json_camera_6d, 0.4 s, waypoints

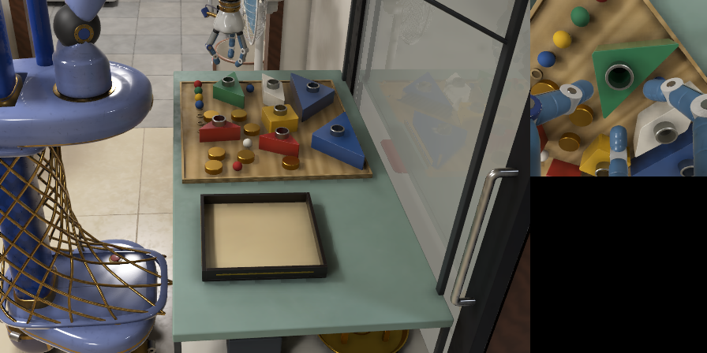R -105 -342 1898, -5 82 58, 92 -18 34, 52, tips 0 -34 146, 30 17 147, -30 17 147. Base. Camera 1796, 5 -82 -58
{"arm": {"position": [-0.105, -0.342, 1.898], "rotation": [-0.378, -0.549, 0.746, 0.925, -0.181, 0.335], "gripper": 0.052, "thumb": [0.000, -0.034, 0.146], "index": [0.030, 0.017, 0.147], "middle": [-0.030, 0.017, 0.147]}, "base": [0.000, 0.000, 0.000]}

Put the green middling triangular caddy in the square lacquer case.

{"arm": {"position": [-0.108, -0.292, 1.934], "rotation": [-0.361, -0.554, 0.751, 0.932, -0.179, 0.316], "gripper": 0.053, "thumb": [0.000, -0.035, 0.147], "index": [0.030, 0.017, 0.147], "middle": [-0.030, 0.017, 0.147]}, "base": [0.000, 0.000, 0.001]}
